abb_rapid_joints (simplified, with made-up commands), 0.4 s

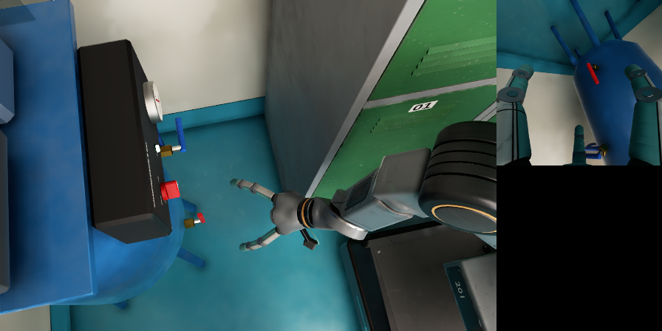R joints 35 52 123 2 -46 -17, 550 -304 556, 64 -31 -70, 76 20 61, 142, tips 0 -82 147, 71 41 146, -71 41 147. Torso joints 262. Camera 602 -111 1468, -6 -31 -95, -98 20 0
MoveAbsJ [34.6,51.6,122.7,2.2,-46.4,-17.0], v10, fine, tool0;
g_MoveTo 142.1;
Set_thumb [0.0,-82.1,146.8];
Set_index [70.8,40.6,146.4];
Set_middle [-71.0,40.8,146.5];
Set_torso [262.2];

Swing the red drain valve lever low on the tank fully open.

Stop;
